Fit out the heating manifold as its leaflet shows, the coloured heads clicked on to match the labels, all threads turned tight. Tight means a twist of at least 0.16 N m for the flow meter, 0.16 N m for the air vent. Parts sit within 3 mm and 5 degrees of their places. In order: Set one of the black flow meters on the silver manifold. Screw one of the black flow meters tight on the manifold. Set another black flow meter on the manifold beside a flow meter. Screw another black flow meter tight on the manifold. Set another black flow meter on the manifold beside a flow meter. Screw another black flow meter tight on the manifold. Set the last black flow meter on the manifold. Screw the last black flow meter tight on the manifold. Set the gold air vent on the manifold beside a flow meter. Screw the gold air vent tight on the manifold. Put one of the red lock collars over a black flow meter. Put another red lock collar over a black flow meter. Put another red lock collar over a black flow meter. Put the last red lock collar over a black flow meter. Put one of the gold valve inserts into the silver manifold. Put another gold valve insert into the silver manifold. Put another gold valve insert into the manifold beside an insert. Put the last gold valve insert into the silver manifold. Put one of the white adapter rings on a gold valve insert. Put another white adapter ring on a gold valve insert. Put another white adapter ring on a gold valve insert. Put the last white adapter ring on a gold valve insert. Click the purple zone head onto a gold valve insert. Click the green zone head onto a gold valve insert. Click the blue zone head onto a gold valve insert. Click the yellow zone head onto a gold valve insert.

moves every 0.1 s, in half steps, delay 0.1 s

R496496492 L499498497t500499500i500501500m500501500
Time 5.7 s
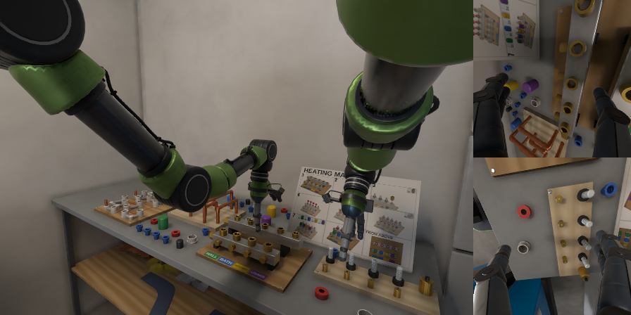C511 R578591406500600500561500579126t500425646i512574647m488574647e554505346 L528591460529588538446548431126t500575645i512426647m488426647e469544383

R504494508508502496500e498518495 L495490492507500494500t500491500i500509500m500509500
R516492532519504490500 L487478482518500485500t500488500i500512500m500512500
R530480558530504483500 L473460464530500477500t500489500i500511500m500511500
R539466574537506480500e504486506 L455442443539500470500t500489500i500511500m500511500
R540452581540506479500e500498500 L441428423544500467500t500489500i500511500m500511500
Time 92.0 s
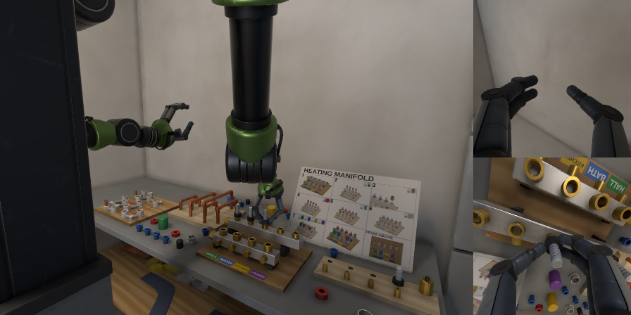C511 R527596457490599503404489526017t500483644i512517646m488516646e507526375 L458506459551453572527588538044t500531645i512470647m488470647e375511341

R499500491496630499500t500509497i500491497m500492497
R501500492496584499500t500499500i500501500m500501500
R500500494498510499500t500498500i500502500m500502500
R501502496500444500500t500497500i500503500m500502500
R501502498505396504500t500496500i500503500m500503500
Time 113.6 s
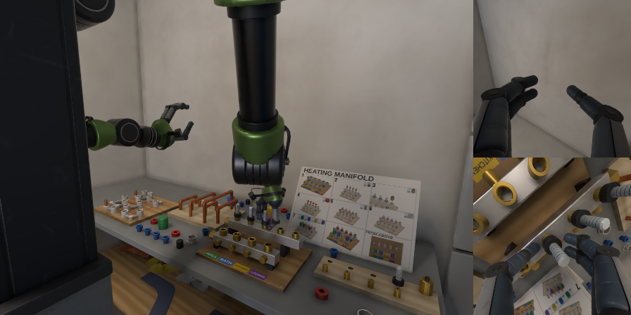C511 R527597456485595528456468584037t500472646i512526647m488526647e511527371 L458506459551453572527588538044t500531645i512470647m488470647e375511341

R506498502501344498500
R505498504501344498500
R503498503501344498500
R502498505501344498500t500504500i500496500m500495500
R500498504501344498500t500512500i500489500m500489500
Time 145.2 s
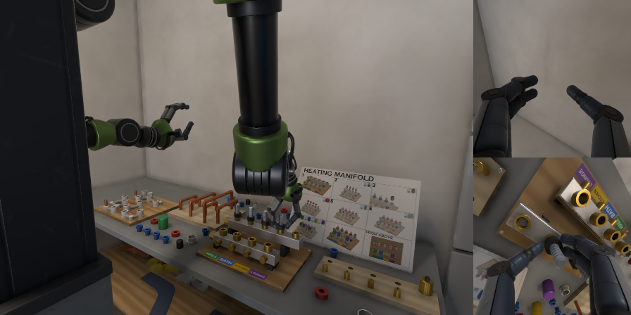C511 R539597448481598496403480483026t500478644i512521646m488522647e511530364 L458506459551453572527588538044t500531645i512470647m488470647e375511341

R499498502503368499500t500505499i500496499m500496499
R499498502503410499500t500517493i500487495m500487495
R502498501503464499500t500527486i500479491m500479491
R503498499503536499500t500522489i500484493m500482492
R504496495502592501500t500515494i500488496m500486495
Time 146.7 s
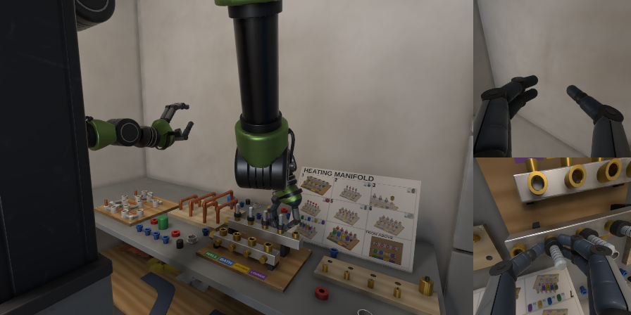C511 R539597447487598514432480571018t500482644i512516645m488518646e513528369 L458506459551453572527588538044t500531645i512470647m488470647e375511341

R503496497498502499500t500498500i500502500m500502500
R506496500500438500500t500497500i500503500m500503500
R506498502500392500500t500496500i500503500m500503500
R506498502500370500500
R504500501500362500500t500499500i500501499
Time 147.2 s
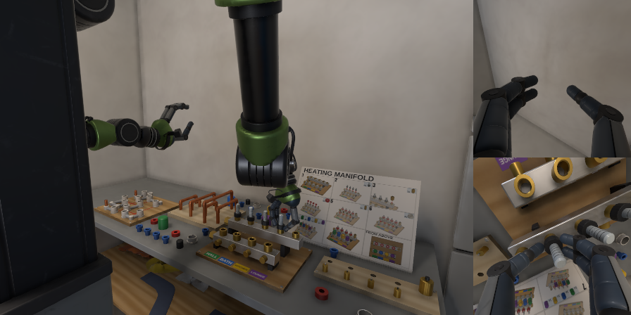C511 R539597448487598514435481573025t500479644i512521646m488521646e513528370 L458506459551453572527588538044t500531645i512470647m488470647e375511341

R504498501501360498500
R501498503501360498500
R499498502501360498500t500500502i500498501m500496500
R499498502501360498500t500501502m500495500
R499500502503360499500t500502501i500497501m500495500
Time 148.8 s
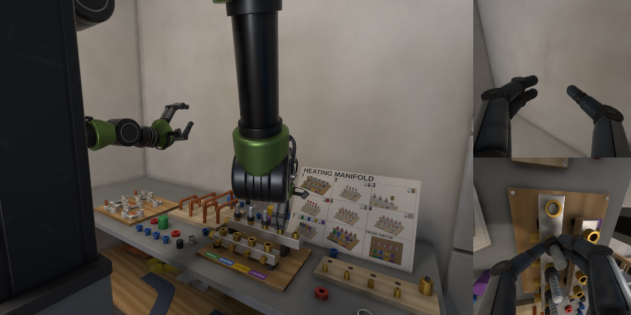C511 R539597449491598483454481413018t500483643i512517645m488518646e511532360 L458506459551453572527588538044t500531645i512470647m488470647e375511341

R504496495500560500500
R504496495500598500500
R505496493500628500500
R505496493501644498500t500524488i500480491m500477490
R503496491501648498500t500521491i500482493m500480492
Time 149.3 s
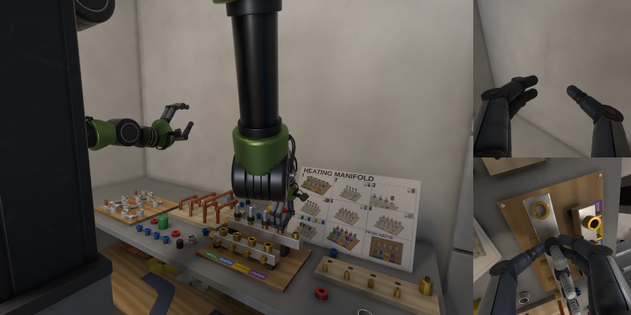C511 R539597448484598488423480439017t500483643i512517645m488517646e511531361 L458506459551453572527588538044t500531645i512470647m488470647e375511341

R503496491499650497500t500524488i500480491m500477490
R501496492499650497500t500527486i500477490m500475489
R501496492498650499500
R499496491498650499500
R498496493498644499500t500521491i500483493m500481492
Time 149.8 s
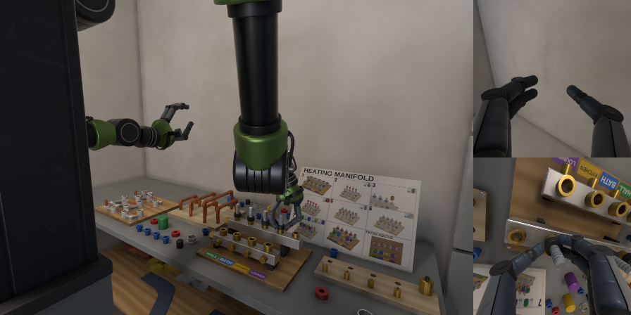C511 R539597448482598506407480531017t500482644i512517645m488517646e512529366 L458506459551453572527588538044t500531645i512470647m488470647e375510341

R500496494498614499500t500507497i500494498m500493498
Rt500499500i500501500m500501500
R503496497498494499500t500498500i500502500m500502500
R504496500500426500500t500497500i500503500m500503500
R506498502500376500500t500497500i500503500m500503500
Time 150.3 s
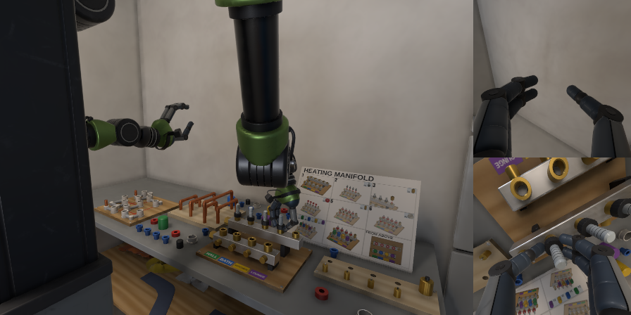C511 R539597447489598516445481582022t500481644i512520646m488520646e513528370 L458506459551453572527588538044t500531645i512470647m488470647e375511341

R504498501500352500500t500497500
R503498503501342498500i500502500m500503500
R501498503501340498500t500501501i500497500m500496500
R500500504501338498500t500507501
R500498504503340499500t500507501
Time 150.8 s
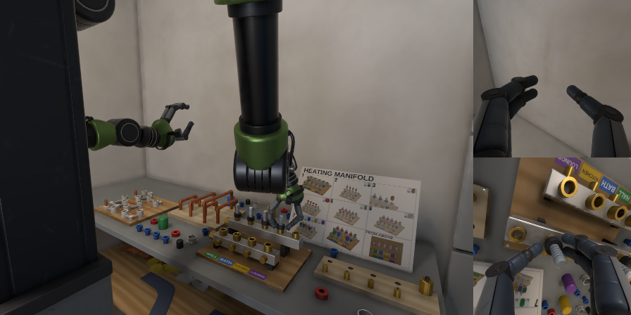C511 R539597448480598501402480506028t500477644i512522646m488522646e512530365 L458506459551453572527588538044t500531645i512470647m488470647e375511341

R499498504503340499500t500500501i500496501m500495500
R499498504505350498500t500497500m500501500
R499500502505394498500t500500499i500501500m500499500
R502500501503454497500t500515495i500492497m500491497
R503498497503530499500t500526488i500482492m500480492
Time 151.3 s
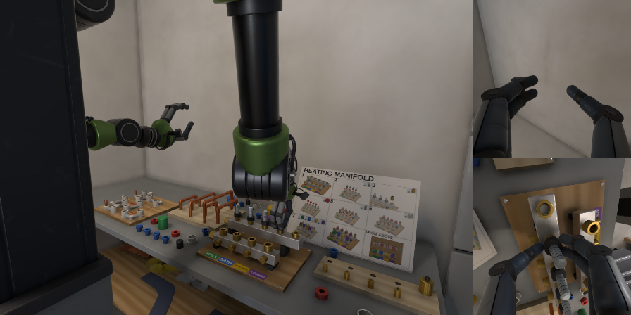C511 R539597448489598484442480421024t500478645i512519647m488520647e511532361 L458506459551453572527588538044t500531645i512470647m488470647e375511341

R504498495500590500500t500532483i500475489m500473488
R503498493500630500500i500476489m500473487
R503498493500648500500t500529484
R502496490501656498500
R501496492501658498500
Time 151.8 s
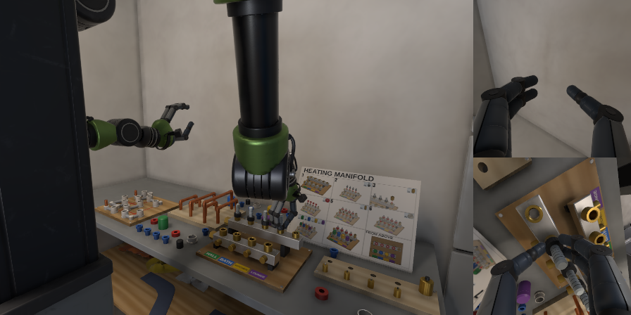C511 R539597448483598490417480448017t500484644i512517646m488518646e511531362 L458506459551453572527588538044t500531645i512470647m488470647e375511341

R499496491499658497500
R498496493498650499500
R500496494498612499500
R501496496498566499500
hold
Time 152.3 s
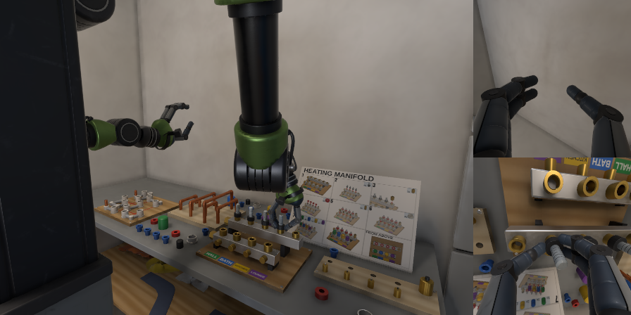C511 R539597447484598510416481550017t500484644i512517646m488518646e512529367 L458506458551453572527588538044t500531645i512470647m488470647e375511341

hold
hold
hold
R501496498500536500500
R499496497500568500500
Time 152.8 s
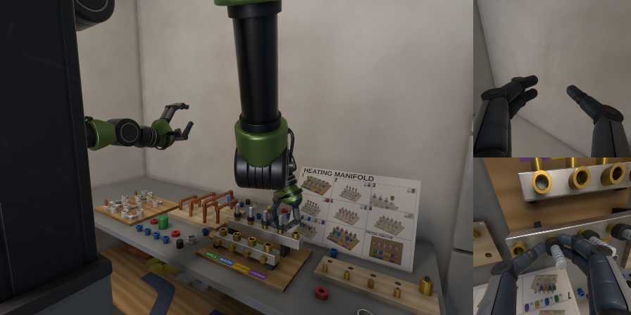C511 R539597447485598511422481560017t500484644i512517646m488519646e512528368 L458506459551453572527588538044t500531645i512470647m488470647e375511341

R497496497500598500500
R497496497500604500500
R499496497500580500500
R503496499500550500500i500479491m500471487
hold
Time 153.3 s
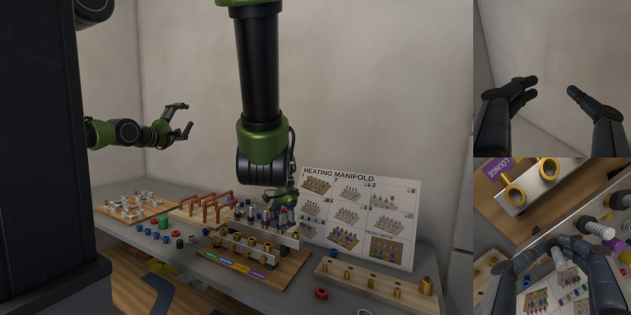C511 R538597447493598517462482591016t500484643i512515645m488520647e513527370 L458506458551453572527588538044t500531645i512470647m488470647e375511341

Rt500527486m500469486
hold
Ri500483492m500469485
R510496502502500501500t500521490i500487494m500476490
R510496502502494501500t500507497i500495498m500491497
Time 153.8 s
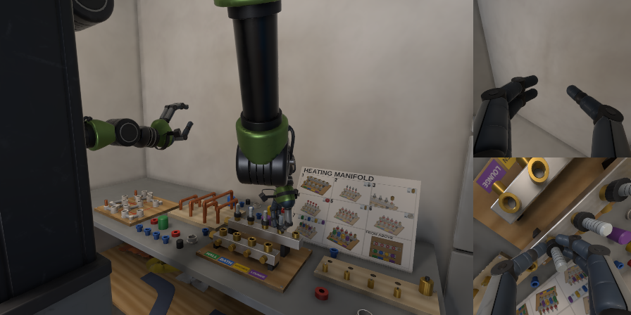C511 R538597446495598517471482594016t500485643i512514645m488521647e514527371 L457506459551453572527588538044t500531645i512470647m488470647e375511341

R510496502502488501500t500499500i500501500m500501500
R510496502502488501500t500498500i500502500m500502500
Rt500497500i500503500m500503500
Rt500497500i500503500m500504500
Rt500492501i500507500
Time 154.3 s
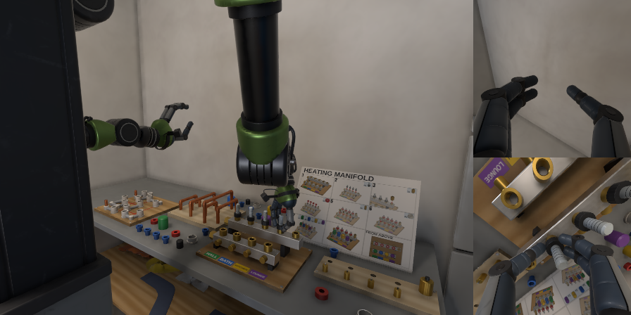C511 R538597447494598517466482592022t500482643i512518646m488523647e514527371 L458506458551453572527588538044t500531645i512470647m488470647e375511341

Ri500508500
R502498501t500495502i500507500
R501490503500498500500t500497501i500503500m500500499
R509478505500494500500
R533470514498486499500i500499500
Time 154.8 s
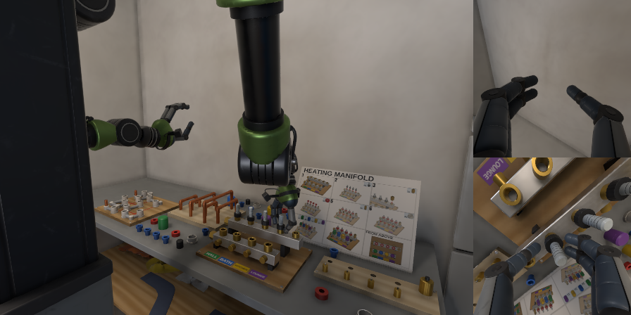C511 R539597447493598518465481592036t500474645i512527646m488527647e514527371 L458506459551453572527588538044t500531645i512470647m488470647e375511341

R563468519499478497500
R598474513497468497500
R621480500497462497500
R634486484498458495500
R639492471498456495500
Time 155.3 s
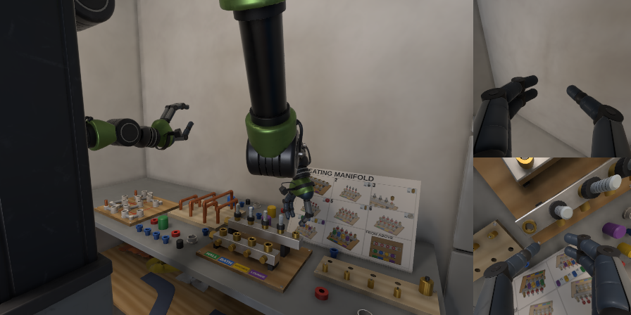C511 R554592450492599515449483584036t500473645i512527646m488526646e519524376 L458506459551453572527588538044t500531645i512470647m488470647e375511341

R638498457498456495500
R638502449498454495500
R636506444498454493500
R634510439498454493500
R629512433498456493500
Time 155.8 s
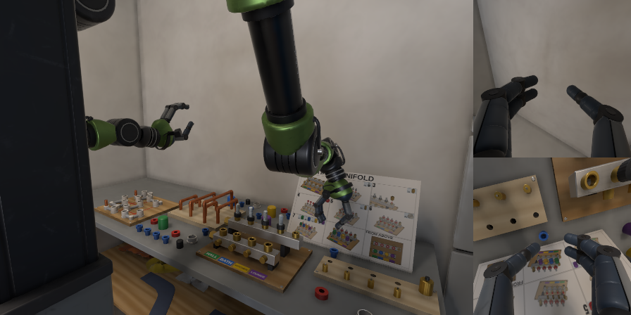C511 R581592442490599511426486565036t500473645i512527646m488526646e528522375 L458506458551453572527588538044t500531645i512470647m488470647e375510341

R628514430496456492500
R624516425496456492500
R623518422498456493500
R619520416498456493500
R616520413498456493500
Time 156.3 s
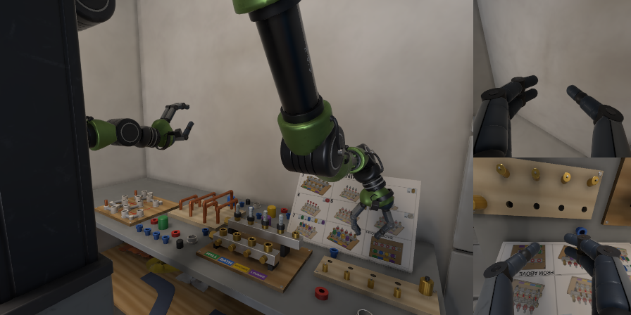C511 R606595428491599506409489541036t500473645i512527646m488526646e537521370 L458506458551453572527588538044t500531645i512470647m488470647e375510341

R610522406498454493500
R603524402498456495500
R587528393498456495500
R566530392498458495500
R534528402498464493500
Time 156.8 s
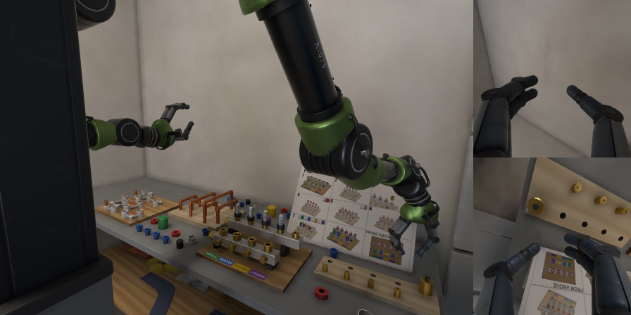C511 R626600410492600502401492512036t500473645i512527646m488526646e545521363 L458506458551453572527588538044t500531645i512470647m488470647e375510341

R510520421498472493500
R496512447
hold
hold
R497500497500498500500
